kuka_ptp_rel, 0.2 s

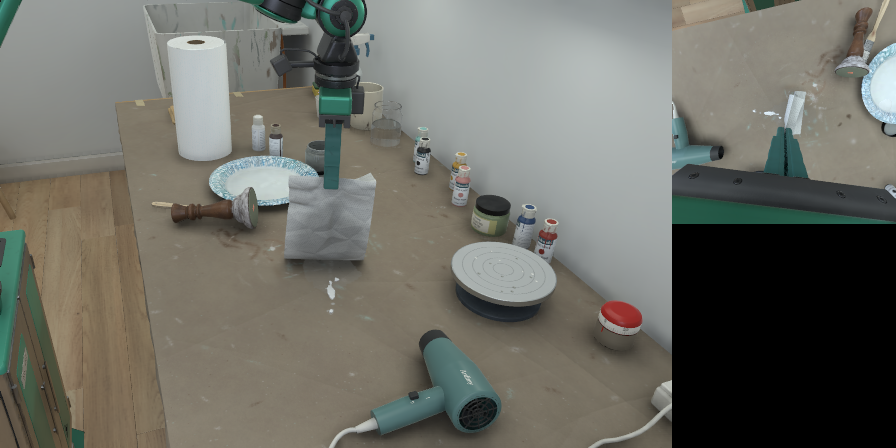R joints 9 25 7 88 7 66 11, 878 -115 958, -1 0 -100, 34 94 0, 2. Camera 562 -934 1400, 32 80 -51, 94 -35 4

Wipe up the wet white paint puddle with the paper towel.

PTP_REL {A1 -1.35, A2 -0.07, A3 0.19, A4 -1.97, A5 0.88, A6 2.02, A7 0.61}
GRIP(0.0)
